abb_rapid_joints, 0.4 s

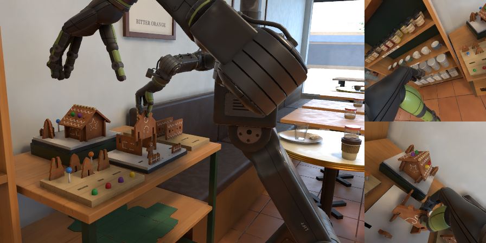R joints 86 59 -92 136 48 -91 96, 410 -217 984, 0 1 -100, 95 -32 0, 4, tips 15 36 125, 23 54 126, 6 54 126, -10 43 56, -22 41 51. L joints 98 101 -55 127 98 -92 28, 306 400 1188, 0 0 -100, -100 0 0, 96, tips 15 12 123, 21 -106 124, 4 -106 125, -13 -107 122, -28 -104 102. Torso joints 448. Base. Camera 11 958 1236, 20 -95 -22, -98 -21 2
T_ROB_R: MoveAbsJ [85.5,59.3,-91.7,136.1,47.6,-90.9,96.2], vmax, fine, tool0;
T_ROB_R: g_MoveTo 3.7;
T_ROB_R: Set_thumb [15.0,35.6,124.5];
T_ROB_R: Set_index [23.3,54.3,125.6];
T_ROB_R: Set_middle [6.4,54.4,126.0];
T_ROB_R: Set_ring [-10.1,42.6,56.0];
T_ROB_R: Set_little [-21.8,41.5,50.8];
T_ROB_L: MoveAbsJ [98.0,100.8,-54.8,127.0,98.1,-92.1,28.0], vmax, fine, tool0;
T_ROB_L: g_MoveTo 96.0;
T_ROB_L: Set_thumb [15.1,12.0,123.1];
T_ROB_L: Set_index [21.1,-105.7,124.2];
T_ROB_L: Set_middle [4.0,-106.2,125.3];
T_ROB_L: Set_ring [-12.5,-106.9,121.5];
T_ROB_L: Set_little [-28.1,-104.4,102.2];
Set_torso [448.3];
Set_base [0.0,0.0,0.0];

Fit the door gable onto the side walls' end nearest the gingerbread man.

T_ROB_R: MoveAbsJ [83.9,59.1,-92.5,135.8,45.4,-90.1,96.8], vmax, fine, tool0;
T_ROB_R: g_MoveTo 0.0;
T_ROB_R: Set_thumb [16.3,45.6,121.6];
T_ROB_R: Set_index [22.1,48.5,123.5];
T_ROB_R: Set_middle [5.6,48.8,123.1];
T_ROB_R: Set_ring [-10.6,42.1,56.6];
T_ROB_R: Set_little [-21.1,40.7,51.4];
Set_base [-0.2,-0.1,0.0];
